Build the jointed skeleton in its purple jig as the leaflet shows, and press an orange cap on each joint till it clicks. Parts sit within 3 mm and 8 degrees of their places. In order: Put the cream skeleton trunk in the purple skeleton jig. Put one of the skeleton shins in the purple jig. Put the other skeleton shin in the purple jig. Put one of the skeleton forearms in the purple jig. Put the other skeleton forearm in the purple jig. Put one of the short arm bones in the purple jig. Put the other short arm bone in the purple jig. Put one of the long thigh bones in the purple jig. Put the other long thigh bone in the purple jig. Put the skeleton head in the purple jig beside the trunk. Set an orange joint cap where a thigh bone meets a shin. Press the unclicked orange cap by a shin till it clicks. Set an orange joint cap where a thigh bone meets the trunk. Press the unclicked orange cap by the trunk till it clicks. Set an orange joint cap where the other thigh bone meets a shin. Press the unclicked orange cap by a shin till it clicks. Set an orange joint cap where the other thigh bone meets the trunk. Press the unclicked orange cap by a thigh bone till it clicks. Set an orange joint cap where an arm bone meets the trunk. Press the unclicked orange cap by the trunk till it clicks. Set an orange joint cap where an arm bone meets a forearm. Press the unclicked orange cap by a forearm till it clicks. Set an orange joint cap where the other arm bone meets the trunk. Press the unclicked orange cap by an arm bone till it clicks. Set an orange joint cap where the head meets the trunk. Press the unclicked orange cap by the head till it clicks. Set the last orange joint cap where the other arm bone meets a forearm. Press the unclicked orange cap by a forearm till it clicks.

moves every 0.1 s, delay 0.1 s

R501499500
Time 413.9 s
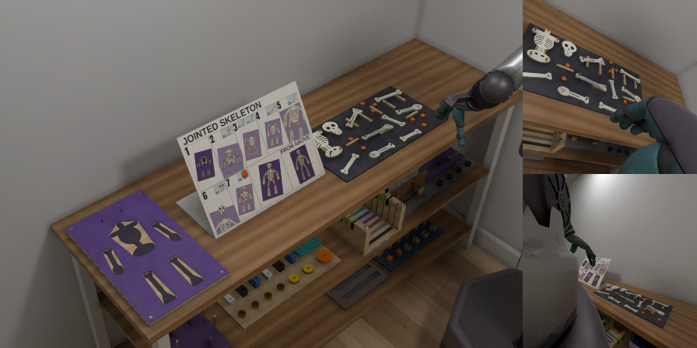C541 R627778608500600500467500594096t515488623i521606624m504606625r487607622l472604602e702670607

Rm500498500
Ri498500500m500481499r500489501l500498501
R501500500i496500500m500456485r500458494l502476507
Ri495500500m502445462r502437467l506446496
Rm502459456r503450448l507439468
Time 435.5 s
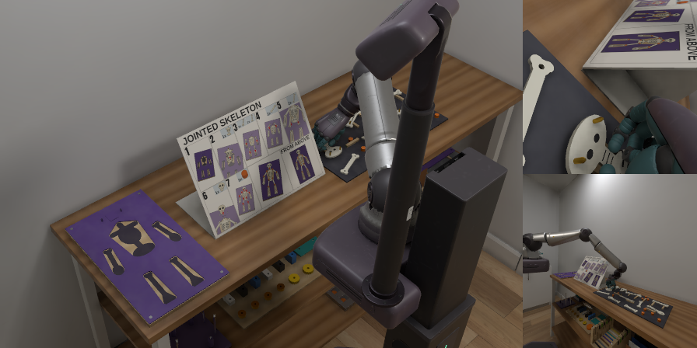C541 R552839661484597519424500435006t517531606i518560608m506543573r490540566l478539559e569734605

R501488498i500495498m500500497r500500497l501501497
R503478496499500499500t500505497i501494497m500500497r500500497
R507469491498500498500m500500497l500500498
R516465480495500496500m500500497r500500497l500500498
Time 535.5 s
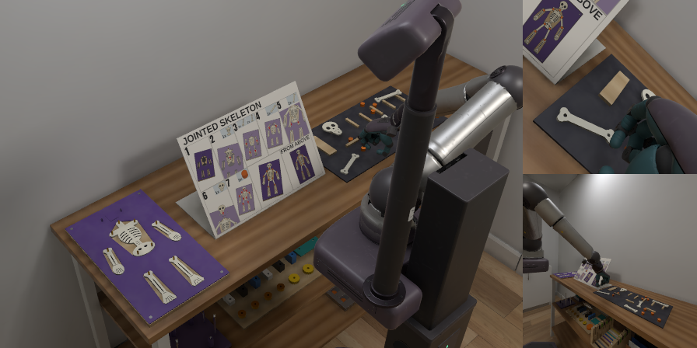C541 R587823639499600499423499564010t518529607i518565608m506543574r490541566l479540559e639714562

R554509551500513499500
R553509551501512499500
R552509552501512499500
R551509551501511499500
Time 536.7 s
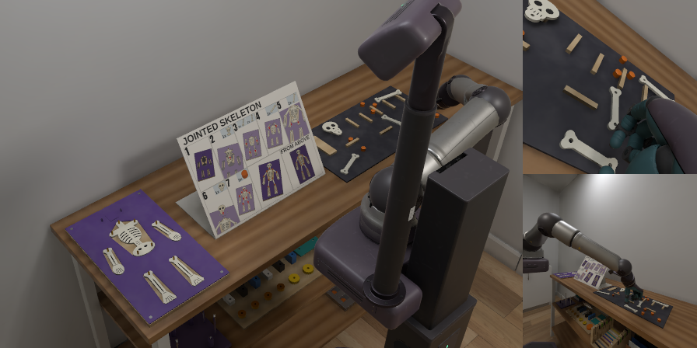C541 R626829677500600500442500581010t518529607i518565608m506543574r490541566l479540559e637739578

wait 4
R499499498
R498500498
hold
hold
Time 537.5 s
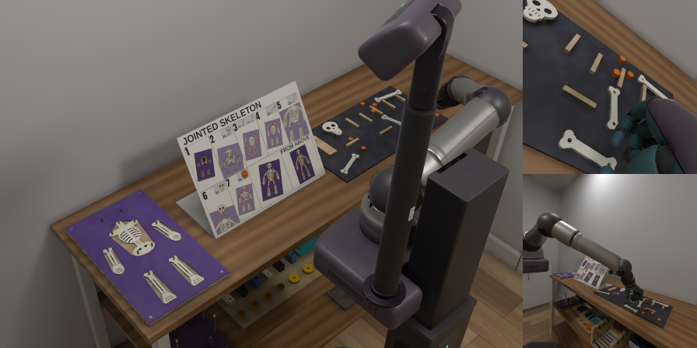C541 R626829677499600500442499582010t518529607i518565608m506543574r490541566l479540559e637739578

R499499499
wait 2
R497503500
R493508502
R490515503
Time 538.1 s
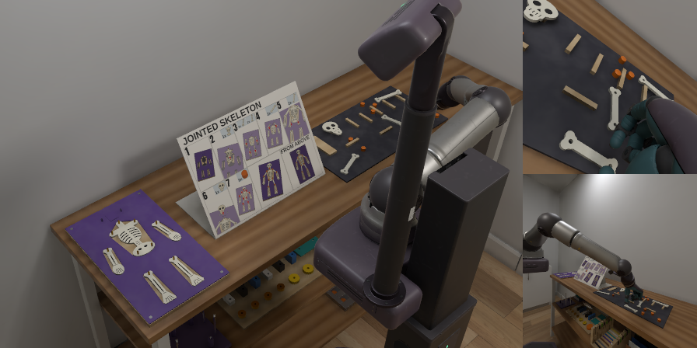C541 R625830677499600500442499582010t518529607i518565608m506543574r490541566l479540559e637739578

R488520504500499499500
R490522503
R494521502
R497516501
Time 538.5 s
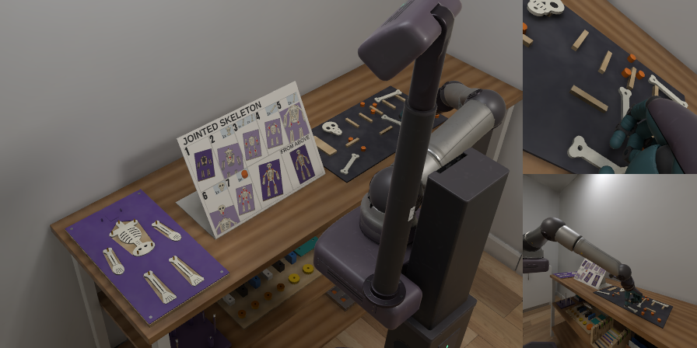C541 R622837679500600500442500581010t518529607i518565608m506543574r490541566l479540559e636743581

R499511500
R499506499
hold
hold
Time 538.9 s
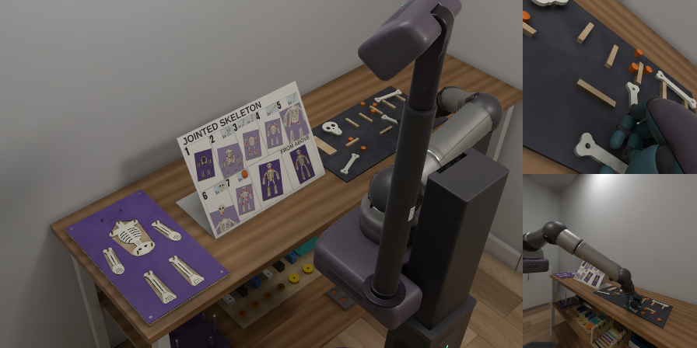C541 R622840679500600500441500581010t518529607i518565608m506543574r490541566l479540559e635746582

hold
Rt500505500i501495500
hold
Ri501494500
Ri500494500
Rt500501500i500495500
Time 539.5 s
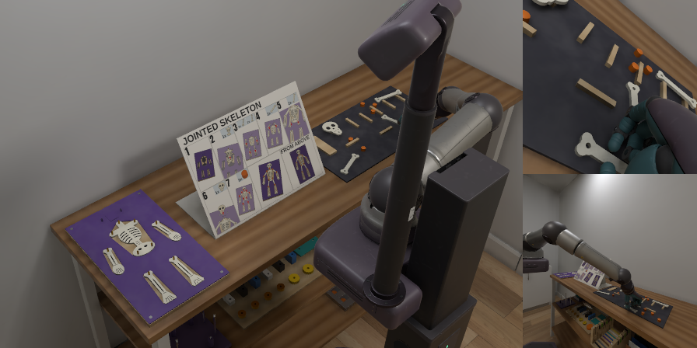C541 R622841679500600500441500581004t518533607i519560608m506543574r490541566l479540559e635746582

Rt500498500i500494500
Rt500500498i500498498r500500499
Rt501503498i501497497m500500497r500500497l500500498
Rt501506497i501497497
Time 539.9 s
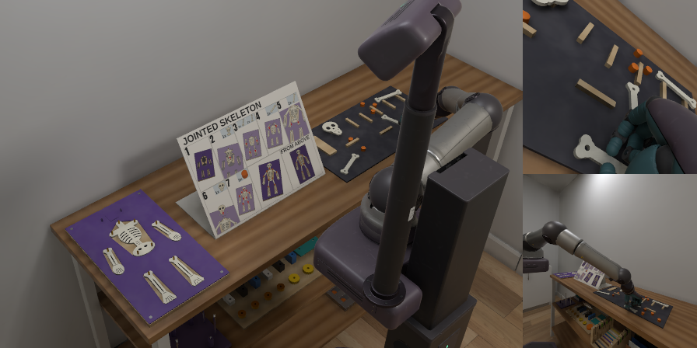C541 R622840679500600500441500581003t517532607i519555609m506543574r490541566l479540559e635746582

Rm500500497r500500497l500500497
R500495499t500505497i501494497m500500497r500500497
R499488499m500500497l501501498
R499477498m500500497r500500497l501501498
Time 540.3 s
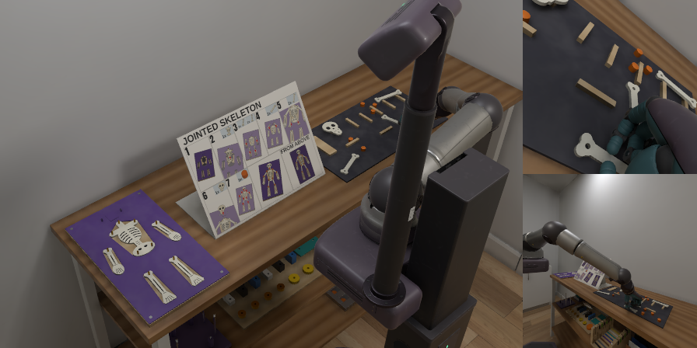C541 R622840679500600500441500581002t518534606i519557608m506544570r490541562l479540556e635746582

R497465496
R491457490500499500500t500505498m500500497r500500497l500500498
R483451480500498500500
R473456468500496500500m500500497r499501497l500500498
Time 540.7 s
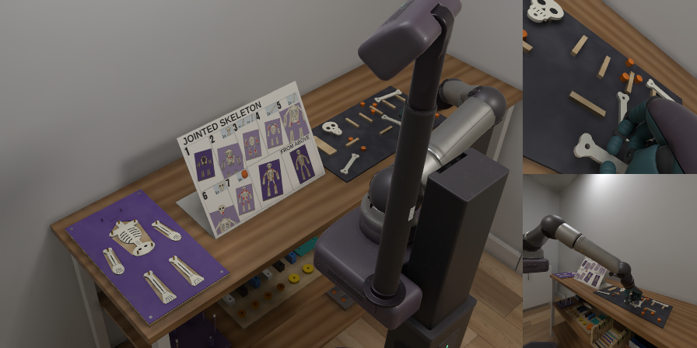C541 R621831678500600500441500581002t518534606i519557608m506544567r491541560l479541554e635739580

R463467456500495500500e508455471
R455481448500493501500m500501498e507461471
R451491444500493501500r500501499l500501499e505467473
R450496443500492500500e501469477
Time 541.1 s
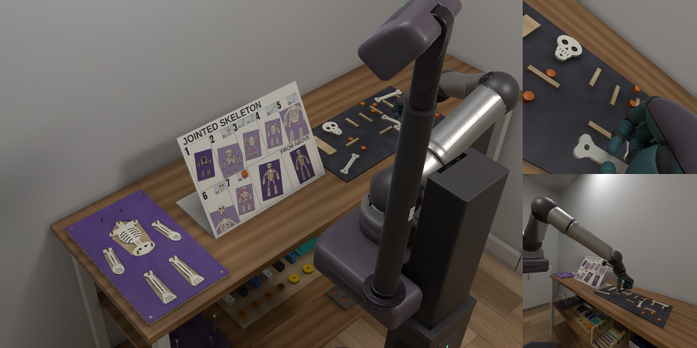C541 R610820666501600501437500578002t518534607i519556608m506544564r490541557l479541552e637723571

R450498442499492500500
R449499442499492500500m500501499r500501499
R448499444499492501500
R446500445500493501500
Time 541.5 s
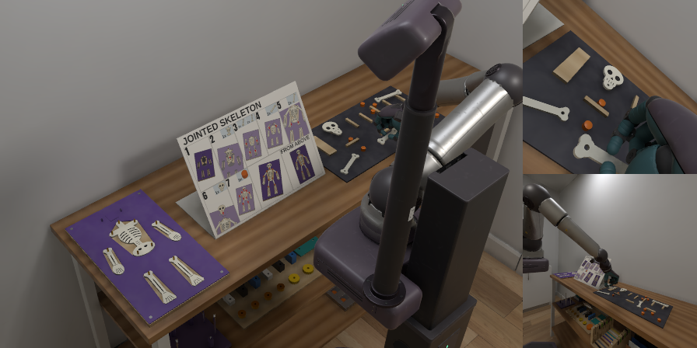C541 R594819648501600500431500572002t518534607i519556608m506545563r490542556l478542551e637713565

R445499447500493500500
R443499447500492500500
R443499449500492500500
R442500450499492500500
